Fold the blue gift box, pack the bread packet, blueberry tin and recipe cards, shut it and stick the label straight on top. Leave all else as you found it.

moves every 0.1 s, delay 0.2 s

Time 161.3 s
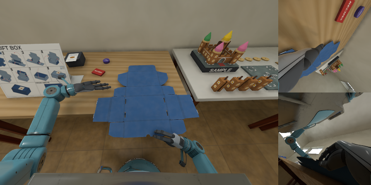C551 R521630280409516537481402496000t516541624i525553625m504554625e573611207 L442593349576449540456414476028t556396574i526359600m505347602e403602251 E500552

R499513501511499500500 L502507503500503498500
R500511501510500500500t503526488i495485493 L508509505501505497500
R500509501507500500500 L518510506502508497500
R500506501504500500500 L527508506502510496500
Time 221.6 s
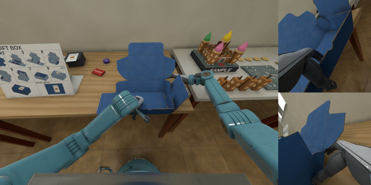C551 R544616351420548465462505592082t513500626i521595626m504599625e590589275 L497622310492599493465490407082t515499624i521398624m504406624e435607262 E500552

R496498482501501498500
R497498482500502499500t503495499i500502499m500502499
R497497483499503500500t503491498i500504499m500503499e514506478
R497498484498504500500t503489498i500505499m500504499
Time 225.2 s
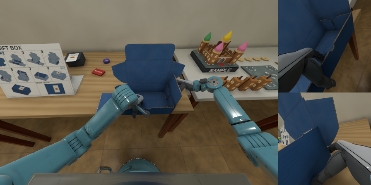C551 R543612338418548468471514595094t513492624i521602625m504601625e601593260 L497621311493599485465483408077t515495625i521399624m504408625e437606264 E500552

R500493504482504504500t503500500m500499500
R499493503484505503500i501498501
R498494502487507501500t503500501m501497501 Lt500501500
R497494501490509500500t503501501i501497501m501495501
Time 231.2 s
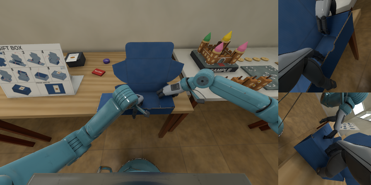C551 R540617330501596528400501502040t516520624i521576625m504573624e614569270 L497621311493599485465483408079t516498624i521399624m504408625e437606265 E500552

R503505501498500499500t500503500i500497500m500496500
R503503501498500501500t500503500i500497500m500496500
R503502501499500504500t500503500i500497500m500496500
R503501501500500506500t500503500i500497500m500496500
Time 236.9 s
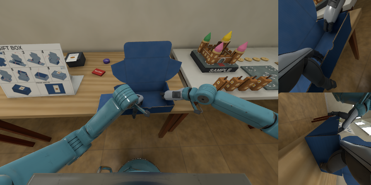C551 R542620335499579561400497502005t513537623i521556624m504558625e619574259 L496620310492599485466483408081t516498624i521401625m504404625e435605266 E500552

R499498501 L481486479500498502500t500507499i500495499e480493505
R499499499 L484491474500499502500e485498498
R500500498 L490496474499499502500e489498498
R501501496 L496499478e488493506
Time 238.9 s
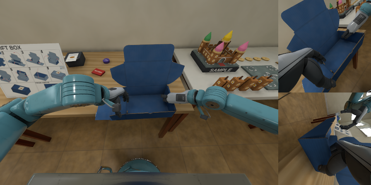C551 R542610325499579562400496502034t514522624i520570625m504571625e624567254 L478597305528595487479493403064t515492624i521414626m504413625e388575271 E500552

R479477500487503501500 L461507520501488470500t500501500i500501500m500501500
R466489502479505501500 L463507523502488471500t500496499i500505499m500502499
R458499503475506501500 L466507524502489472500t500498500i500504500m500504500
R458508503475505501500 L473506519501491477500m500505500
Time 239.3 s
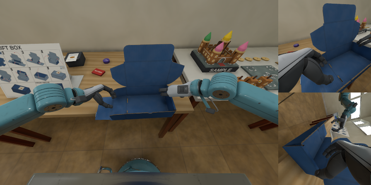C551 R536598323499586551400496506055t515512625i521581625m504582625e618567265 L463599314566575495494499400045t515483625i521424626m504423625e370566246 E500552

R465516502479504501500 L481504513501493484500t500497500m500504500
R479530501487503500500 L491501507501496492500t500495499i500503499
R490541500495502500500 L498500503t500499500i500500499
R498541500 Lt500497500i500503500m500501500
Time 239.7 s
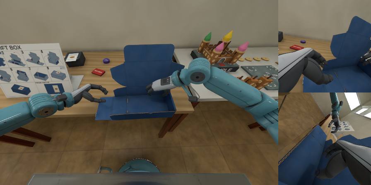C551 R520603323501598520401498513055t515512625i521582625m504582625e604572278 L454600321584553505506500400036t515479624i521429626m504428625e368562240 E500552

R500532500500500500500 Lt501492499i500505500m500503500
R500523500 Lt500501500i500498500m500499500
R500517500 Lt500502500i500497500m500500501
R500514500
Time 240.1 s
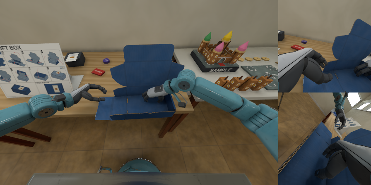C551 R519618323501598517401499515055t515512625i521582625m504582625e602578275 L453600322585553506506501400028t516474624i521433625m504429625e368562240 E500552

R500513500
R501512500 Lm500500499
R502514500 Lm500500499
hold
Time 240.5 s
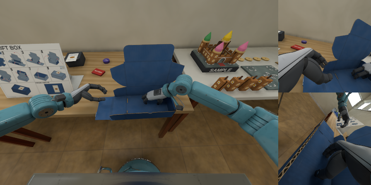C551 R519622324501598518401498515056t515510625i521581625m504582625e602580275 L454600322585553506506501400034t515477624i521429625m504429626e368562241 E500552

Rt500503500
Ri500502501
Rt501504500
hold
hold
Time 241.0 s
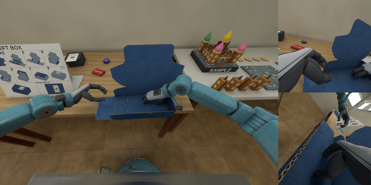C551 R519622324501598518401498515057t515510624i521581625m504582625e602580275 L454600322585553506506501400034t515477624i521429625m504429625e368563241 E500552

R502515501t501505500
Ri500503501
hold
Rt501506500
hold
Rt502507500i500504500
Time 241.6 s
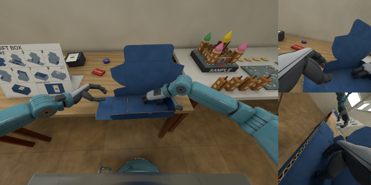C551 R518622324500598518401497514056t515510624i521580626m504582625e602580275 L454600322585553506506501400034t515477624i521429625m504429625e368563241 E500552

hold
Rt502508500 Le501504498
Ri500504500 Le503512494
Le506519491
Le508523490
Rt502508500 Le510526489
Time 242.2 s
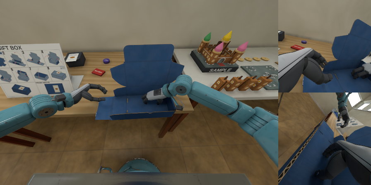C551 R519622324501598518401498514056t515510624i521581625m504582625e602580275 L454600322585553506506501400034t515477624i521429625m504429625e368565240 E500552

Rt502509501i501504501 Le514530488
Le518534487
Le522537488
Le526538489
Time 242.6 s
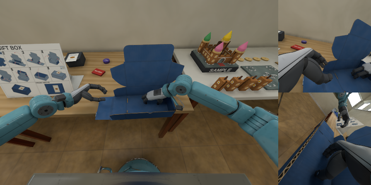C551 R519622324501598518401498514056t515511624i521582625m504582625e601580275 L454600322585553506506501400034t515477624i521429625m504429625e374579234 E500552

R501516500t502509500i500504500 Le531538491
Le535537493
Rt502509499 Le539535495
Le542533498
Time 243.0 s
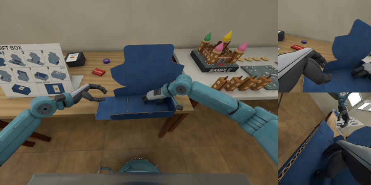C551 R519622324501598518401499515056t515511625i521582626m504582625e601580275 L454600322585552506506501400034t515477624i521429625m504429625e387595230 E500552

Rt502509499 Le545530501
Le547527505
Le547523507
Le534514507
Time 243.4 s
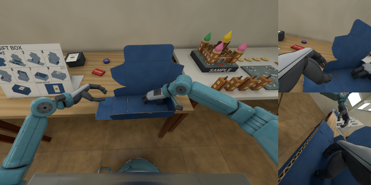C551 R519622324501598518401498514056t515511624i521582625m504582625e601580275 L453600322585552506506501400034t515477624i521429625m504429625e405607230 E500552

Rt502510500
hold
hold
L497510508499500503500
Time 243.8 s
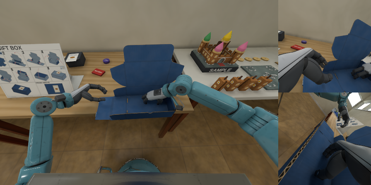C551 R519622324501598518401498514056t515511624i521582625m504582625e602580275 L454600322585553506506501400034t515477624i521429625m504429625e414611231 E500552

L495519515499500506500
Rt503510500 L493529525499500509500
L494533532499500511500
L502528533500500508500
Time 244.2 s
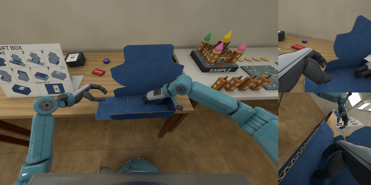C551 R519622324501598518401498515056t515511624i521582625m504582625e602580275 L452605325582557505506500400034t515477624i521429625m504429625e413610235 E500552

L511519529500500503500
L522510519500500499500
Ri500503501 L529505508500500498500e522506505
Rt503511499 L530502495500499496500e522508493
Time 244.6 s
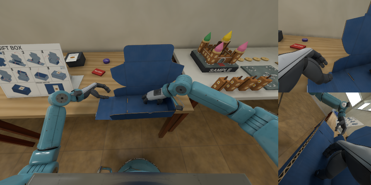C551 R519622324501598518401498514056t515511624i521582625m504582625e602580275 L453615336577564505506501400034t515477624i521429625m504429625e414610242 E500552

L527501486500499494500e516507483
R501515500499500500500 L522501477500499493500e502504474
L519502473500499492500e499504468
L523502474500497494500e505504468
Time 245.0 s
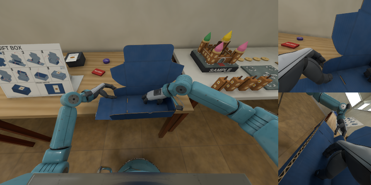C551 R519622324500598518401498514054t515513624i521582626m504582625e602580275 L466615334581559506506501400034t515477624i521428625m504429625e422613238 E500552

Rt502507500 L530501480500494496500e511504472
Rt502505500 L536501489500489498500i500502500e518503479
Rt502503501i500504500 L537501499500486499500e528504486
Rt501501501 L535501509500485499500e536504495
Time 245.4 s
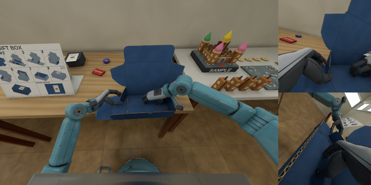C551 R519622324500598518401497514049t516517624i521581626m504582625e602580275 L477615324584553512514500401035t515477624i521427625m504429625e426614226 E500552

Rt501500501 L530501516500485500500e537503502
Rt501499501 L522502517500487500500i501501500e528501506
Rt501498501 L514501514500491500500i501500500e514500507
Rt501497501 L501499503500499500500e485500507
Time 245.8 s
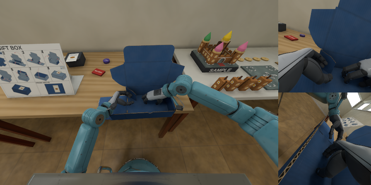C551 R519622324501598518401498514049t516517624i521581626m504582625e602580275 L490615328580552529534500406033t515477624i521430625m504429625e440615226 E500552

R502516501t501496501i501505500 L488498492500508500500i500499500e454498507
Rt501495501 L472498485500516501500m500499501e426490508
Rt501494501 L461497485500520501500e411478511
Rt501493501 L453498490500519500500e411468512
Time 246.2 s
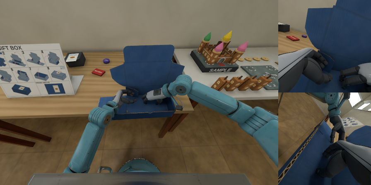C551 R518622324501598518401498514050t516517624i521581626m504582625e601580275 L489614327581552528532500405033t515477624i522430625m504429625e424614229 E500552

Rt500492501 L449499494499516500500e420460509
L448498487499510500500
Rt500491500 L452497474
R504516499t499491500 L462500462
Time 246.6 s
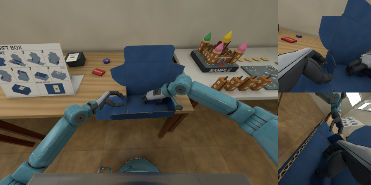C551 R518622324501598518401499515051t516516624i521582625m504582625e601580275 L473614322585553509510501401034t515477624i521429625m504428626e398603232 E500552

Rt499490500i500502500 L474502458
L492505461
Rt499490500 L508506468500501500500
Rt499489500i501502500 L523505484
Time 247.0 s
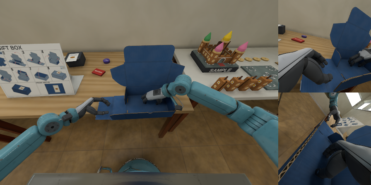C551 R518622324501598518401498515053t516515624i521583625m504582625e601580275 L456613308585553506507500400034t515477624i521429625m504428626e380586219 E500552

R505516500i501501500 L530503500
Rt499488501 L530500515
R505516500 L525498524
Rt499487501i501501500 L521498530
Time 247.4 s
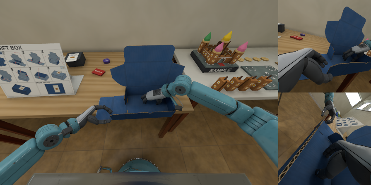C551 R518622324501598518401498515053t516514624i521583625m504582625e601580275 L464615300585552506506501400034t515477624i521429625m504428626e388594213 E500552

L520498533
Rt499487500 L524498529
R506517500t499487500i501500500 L530499522500502500500
L534500511500504500500
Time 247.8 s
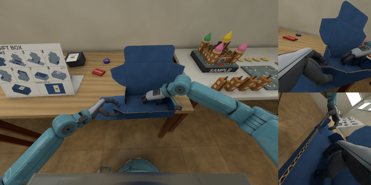C551 R518622324501598518401499515054t515513625i521583625m504582625e601580275 L472614311585552505506501400035t514479624i521429625m504428626e395601223 E500552

L535501502500505500500t502498501
Rt500488500 L533502493500506500500i500498501
L529503487500507500500
Rt501488500 L519503487500505500500
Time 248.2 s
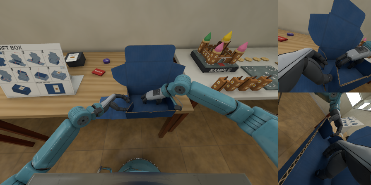C551 R518622324501598518401499515055t514512625i521582625m504582625e601580275 L485613315585552501501501400034t514478624i521430625m504428626e405607232 E500552

Rt501492500i500500501 L510501493499503500500
Rt501503500i500497501m500498500 L496500504499499500500t501503500
Rt501510499i500493500m500496500 L483500513500495500500
Rt502514498i500491499m500495499 L466500516500492500500t501510500i500495500m500494500
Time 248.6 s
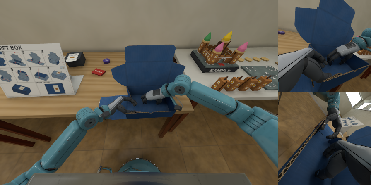C551 R518622324501598518401498515055t514511625i521581625m504582625e601580275 L493614310585552494493501400031t515474625i521428626m504429626e408608233 E500552

Rt502511499i500492499m500498499 L457500510500491500500t500511499i500494499m500492499
Rt502508500i500494500 L455500494500493499500t499508499m500494499
Rt501505500i500496500m500502500 L459501477501494497500t499502500m500498500
Rt501503500i500497500m500502501 L468501461504494494500t499499500
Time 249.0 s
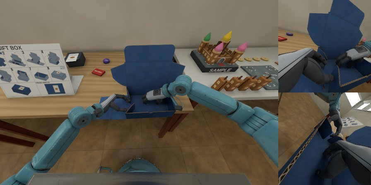C551 R518622324501598518401498515050t514514624i521581625m504577624e601580275 L481613315585552503503501400043t516482625i521425626m504424625e402606230 E500552

Rt501502500i500498500m500502501 L476501452505493491500
Rt501501500i500499500 L483503451506493487500
Rm500501500 L488507455505492484500t500499500
Rt501500501i501500501m500501500 L495517465503490481500
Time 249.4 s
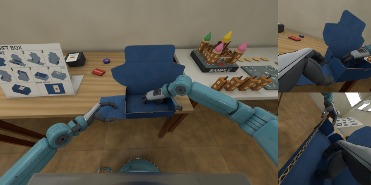C551 R518622324500598518401498515052t514513624i521581625m504580625e601580275 L466613298589543514513505401047t515485624i521423625m504422625e388590204 E500552

L500525475501489479500
Rm500501500 L502524484500491481500
L503517490500495486500
Ri500501500 L503508496500498492500
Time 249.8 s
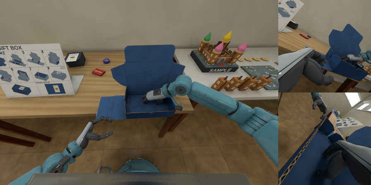C551 R518622324500598518401498515052t514513624i521580625m504581625e601580275 L464619285594517529529503404047t515484624i521422625m504422625e381582204 E500552

Rt501500500 L502503500
hold
hold
hold
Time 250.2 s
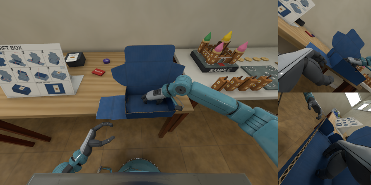C551 R518622324500598518401498514053t514513624i520580625m504581625e601580275 L465622283595508532532501405047t515484624i521422625m504422625e382584205 E500552

L500507503500500499500
L501514505501500497500
L502521509502500495500
L503523513502501494500
L502518520501501495500
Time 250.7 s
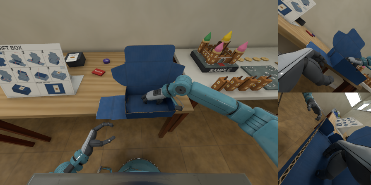C551 R518622324500598518401498514053t514513624i520580625m504581625e601580275 L465625284595504532532501405047t515484624i521422625m504422625e384588209 E500552

L502510525
L501501525501500501500
L501494522502500504500
L500487515503500508500
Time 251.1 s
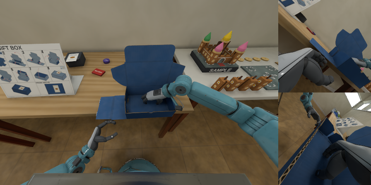C551 R518622324500598518401498514053t514513623i520580625m504581625e601580275 L466631292595498531531501405047t515484624i521422625m504422625e387593216 E500552

L501482509504501512500
L501480507506502514500i500500501
L503480508507503515500
L505481510508505516500
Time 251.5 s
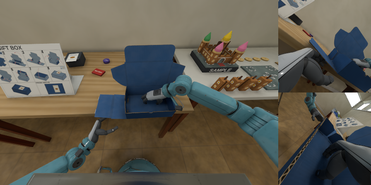C551 R518622324500598518401498514053t514513623i520580625m504581625e602580275 L467626297595509530529510405046t515484624i521424625m504422625e385591215 E500552

L507482512509507517500
L507483515509512518500i500497500
L507485517508515519500
L505488516506515516500i501496500
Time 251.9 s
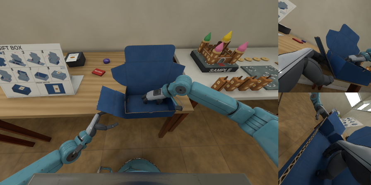C551 R518622324500598518401498514053t514513623i520580625m504581625e602580275 L469619300593528524517527405045t515484624i521425626m504422625e382589218 E500552

L504492514504514513500
L504493512502513512500i501496500
L504493512502513512500
L504492512504512512500
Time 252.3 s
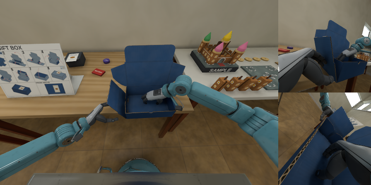C551 R518622324500598518401498514053t514513623i520580625m504581625e602580275 L470614305588547508490536407046t515484624i521424625m504422625e375579236 E500552

L503492512507512512500
L505491511508512511500
L506489512510512512500
L508485512516514515500
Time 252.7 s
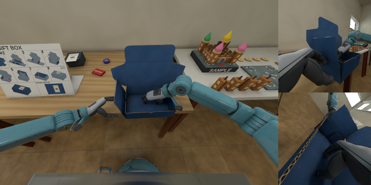C551 R518622324500598518401498514053t514513623i520580625m504581625e602580275 L471612308580559498470538412047t515484624i521423625m504422625e372569248 E500552

L511482512523515518500i501497501
L512481512526516518500
L514483510527515518500
L516487509529513516500i501492501
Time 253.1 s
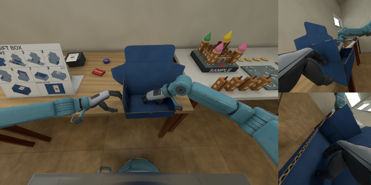C551 R518622324500598518401498514053t514513623i520580625m504581625e602580275 L474606313563577502443548434045t515484624i521426625m504422625e374553264 E500552

L518493508530511515500i501488501
L518498509531510513500i501485501
L518502509530508512500i501483501
L515505509525506511500i501486501
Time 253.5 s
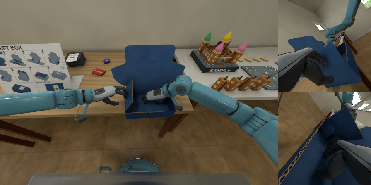C551 R518622324500598518401498514053t514512623i520580625m504581625e602580275 L478602317547584527422554468043t515484624i521430625m504422625e377551269 E500552

L512507509518505510500
L510509509510503508500
L508511509503501508500i500501500
L506511508498500509500i500503500
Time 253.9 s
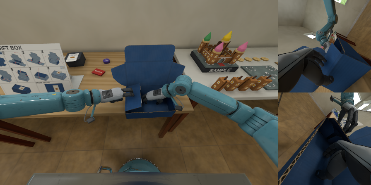C551 R518622324500598518401498514053t514513623i520580625m504581625e602580275 L483603321538578549413548492051t515484624i522414626m504422625e380555273 E500552

L506512507496501511500i500505500
L505512505494501514500i500506499
L504512504492501516500t500497500i500501499m500504500e531453532
L503513504492501517500t500496500i500498500m500505500e536451530
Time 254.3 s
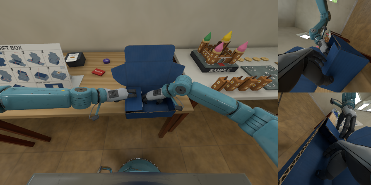C551 R518622324500598518401498514053t514513623i520580625m504581625e601580275 L485607323530582549408538493050t515484624i522415626m504422625e384550280 E500552

L502513504492501516500m500505500e536457524
L500514503492501513500t500494499i499506500m500502499e534467518
L500515502492501510500
L499514502492500509500
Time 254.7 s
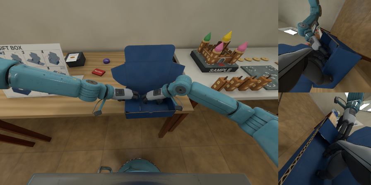C551 R518622324500598518401498514053t514513623i520580625m504581625e601580275 L486612324509592538401513492046t515481624i522415626m504426625e401529293 E500552

L499513501493500508500
L499511501494500506500t501497500i500503500m501504500
L498509501496500504500
L498507501497500503500t500497500
